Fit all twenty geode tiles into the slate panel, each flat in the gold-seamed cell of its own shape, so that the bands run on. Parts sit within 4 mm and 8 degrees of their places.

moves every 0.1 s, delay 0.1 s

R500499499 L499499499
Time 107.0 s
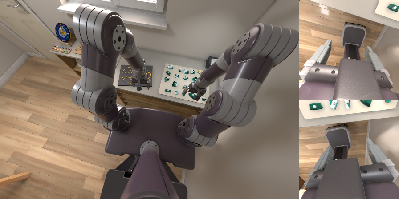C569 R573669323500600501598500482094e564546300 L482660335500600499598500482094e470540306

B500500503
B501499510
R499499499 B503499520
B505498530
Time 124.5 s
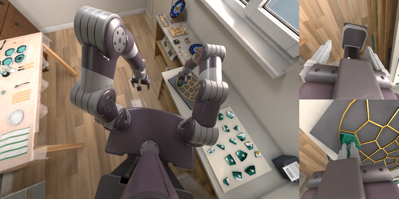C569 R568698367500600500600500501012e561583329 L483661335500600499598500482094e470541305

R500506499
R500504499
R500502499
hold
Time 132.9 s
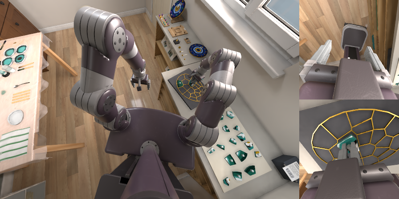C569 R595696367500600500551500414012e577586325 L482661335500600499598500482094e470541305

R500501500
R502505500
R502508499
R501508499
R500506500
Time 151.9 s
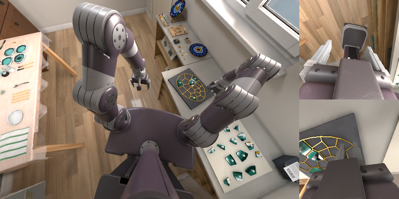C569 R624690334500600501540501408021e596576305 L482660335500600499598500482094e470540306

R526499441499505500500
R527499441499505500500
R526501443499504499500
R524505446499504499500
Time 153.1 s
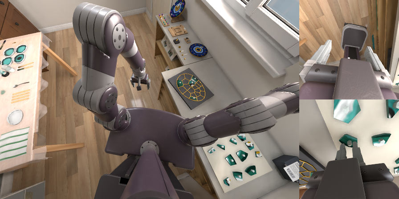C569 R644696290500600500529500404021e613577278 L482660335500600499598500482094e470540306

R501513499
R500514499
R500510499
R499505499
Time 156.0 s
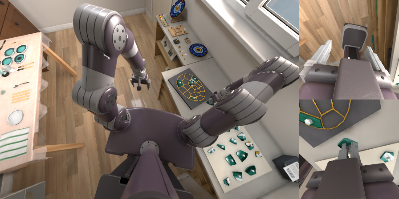C569 R620689317500600500596500527012e598569297 L482660335500600499598500482094e470540306

R480498520501465501500
R480499520501466500500
R481501519501468500500
R483504517500471500500
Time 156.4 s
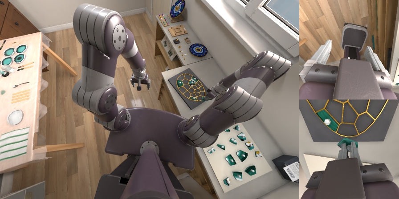C569 R612689326500600500572500570012e592569303 L482660335500600499598500482094e470540306

R488506512500479500500
R493508507501487500500
R496510503
R498511500
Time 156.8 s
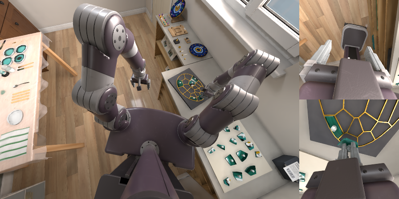C569 R608693330500600500550500587012e589572307 L482660335500600499598500482094e470540306

R499506499500500500500
hold
hold
R500504499
R500508499500499500500
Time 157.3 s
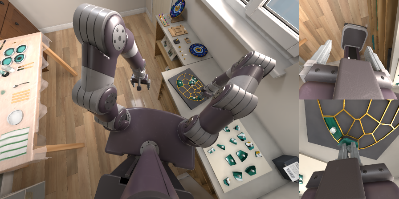C569 R607695331500600500549500587012e590574308 L482660335500600499598500482094e470540306

R500509499
R500507500
R499505499
R499503499
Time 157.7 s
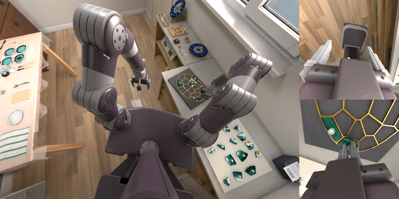C569 R608699331500600500549500587012e591578309 L482660335500600499598500482094e470540306

R499502499
hold
hold
hold
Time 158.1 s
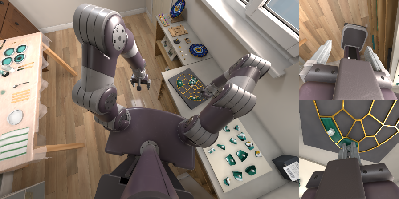C569 R608700331500600500549500587012e591579310 L483660335500600499598500482094e470540306

R500499500500500500500
hold
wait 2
R500499499500500500510
R500499499500500500509
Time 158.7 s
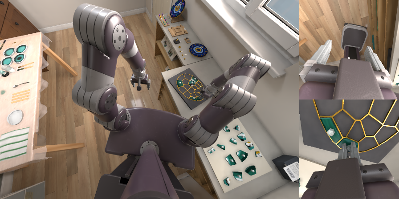C569 R608700331500600500549500587012e591579310 L482660335500600499598500482094e470540306

hold
hold
R498495499
R498486499
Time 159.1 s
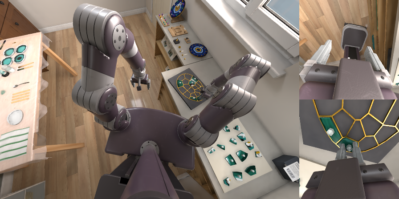C569 R608700331500600500549500587021e591579310 L482660335500600499598500482094e470540306

R501479498
R507479494
R516483488500502500500
R529489480500504500500
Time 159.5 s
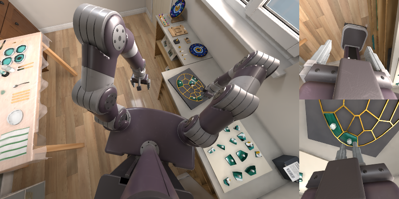C569 R610693329500600500549500587021e591573307 L482660335500600499598500482094e470540306

R541493474500505500500
R548497469500505500500
R551499466500506500500
R552499465500506500500
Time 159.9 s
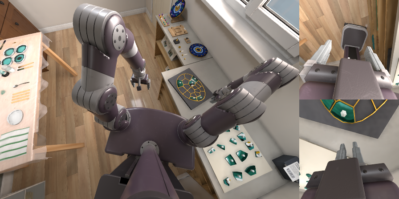C569 R627690318500600500555500583021e599572298 L482660335500600499598500482094e470540306

R553499464500506499500
R553499465500506499500
R551501466499505499500
R548505468499505499500
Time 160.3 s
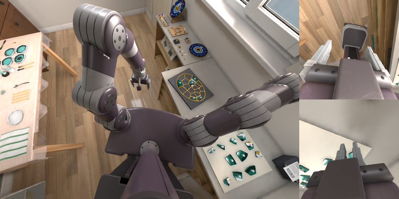C569 R649690303499600501562500578021e611576287 L482660335500600499598500482094e469540306

R541509472500505499500
R529513480
R516513489499502499500
R506507495
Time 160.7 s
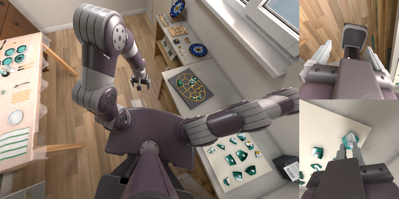C569 R664695293499600501566500575021e618586279 L482660335500600499598500482094e469540306

R501501498500500499500
hold
R499499500
hold
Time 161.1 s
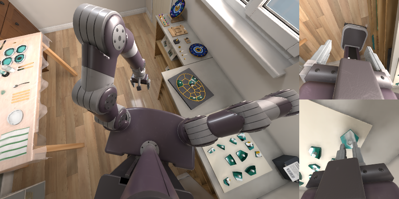C569 R665696293500600500567500575021e620588278 L482660335500600499598500482094e469540306

hold
R499499500
R499499500
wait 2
R498501501500501500500
R496504503
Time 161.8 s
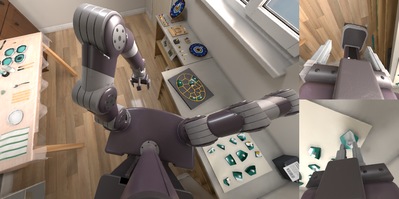C569 R665696293500600500567500575021e620588278 L482660335500600499598500482094e469540306

R497507503
R498509501
R499509499
R499509499
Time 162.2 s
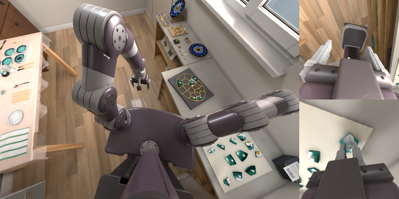C569 R665700294500600500567500574021e620591279 L482660335500600499598500482094e469540306

hold
hold
hold
hold
R499499499
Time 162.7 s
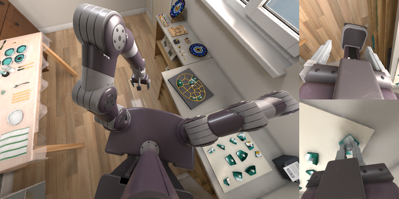C569 R665702294500600500567500574021e620593279 L482660335500600499598500482094e469540306

hold
hold
R499499499
hold
hold
R499499499500500500479
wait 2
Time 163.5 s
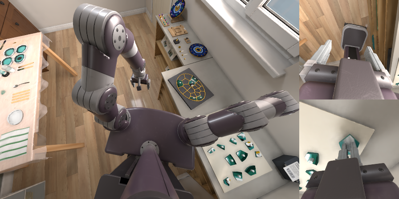C569 R665702294500600500567500574012e620593279 L482660335500600499598500482094e469540306

hold
R499492499
R499481499
R496474502500502500500
R490474507500505500500
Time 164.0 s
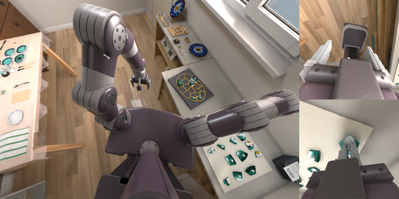C569 R664697294500600500567500574012e620590279 L482660335500600499598500482094e469540306

R480479516500512500500
R469484527500519500500
R460490536500525500500
R454495542500529500500
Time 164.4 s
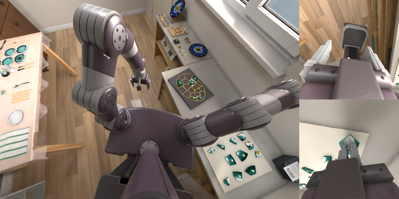C569 R655690302501600500581499558012e615580283 L482660335499600499598500482094e469540306

R451498544500531501500
R450499545500531501500
R450499544500531501500
R450499545500531500500
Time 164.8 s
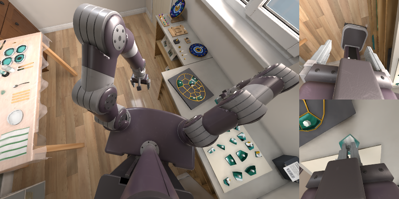C569 R635689321501600500598500518012e605575295 L482660335499600499598500482094e470540306

R450499545500531500500
R450499545500531500500
R451499545501532500500
R451500545501532500500
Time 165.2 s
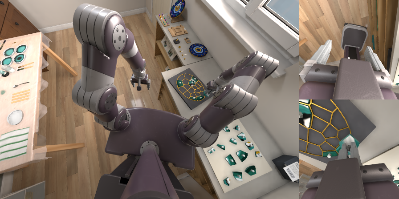C569 R615689340501600499596499474012e592574308 L482660335499600499598500482094e470540306

R450500545501531501500
R450499545501531501500
R452500544501530500500
R455503541500528500500
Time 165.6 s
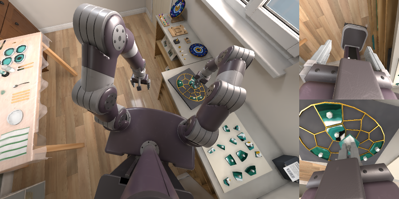C569 R595689359500600499575499434012e579577319 L482660335500600499598500482094e470540306

R464506533501523500500
R475508523501516500500
R486509513501509500500
R495511504
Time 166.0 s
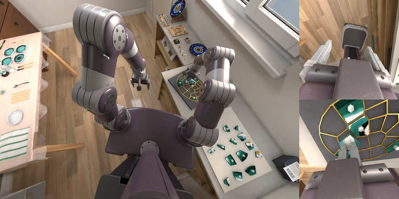C569 R582692371501600499553499415012e569583325 L483660335500600499598500482094e470540306

R499509500
R500505499
hold
hold
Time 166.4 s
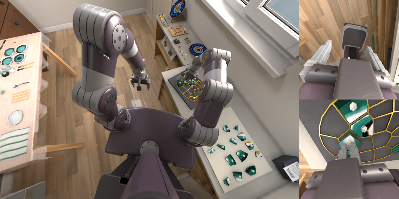C569 R582695372500600500552500414012e569586327 L482660335500600499598500482094e470540306

hold
R500503500
R501507501500501500500
R501509501
R500507501
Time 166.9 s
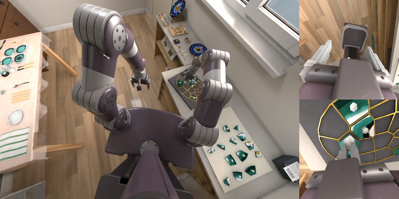C569 R582698372500600500551500414012e569588327 L482660335500600499598500482094e470540306

R499505499
R500503499
hold
R500500500
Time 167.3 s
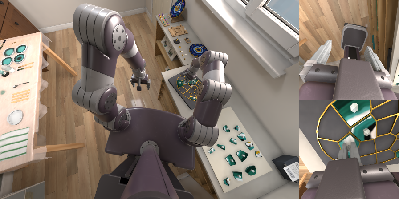C569 R582700372500600500551500414012e569591328 L482660335500600499598500482094e470540306

hold
hold
R499500499500500500510
R499500499500500500509
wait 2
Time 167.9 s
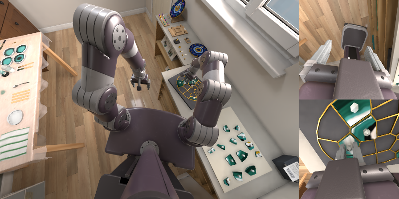C569 R582700372500600500551500414021e569591328 L482660335500600499598500482094e470540306

R500492499
R500482499
R502477496
R504480490
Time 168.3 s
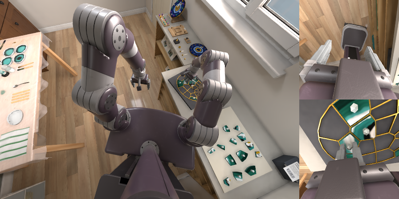C569 R582697372500600500551500414021e569588327 L482660335500600499598500482094e470540306

R511485479
R519490465500501501500
R526494454500502501500
R529497447500502500500
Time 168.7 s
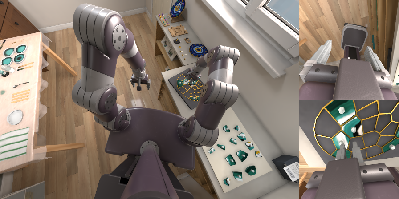C569 R587691364500600500551500414021e572579323 L483660335500600499598500482094e470540306

R530498444
R531499443499502500500
R531499443
R531499443499502499500
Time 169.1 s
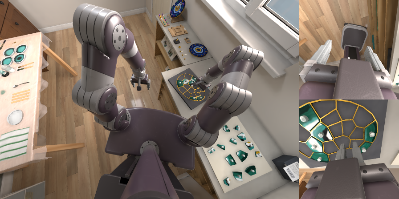C569 R599690342499600501548501412021e582572313 L482660335500600499598500482094e470540306

R531499444
R531499444499502500500
R531499444
R531500443500502500500
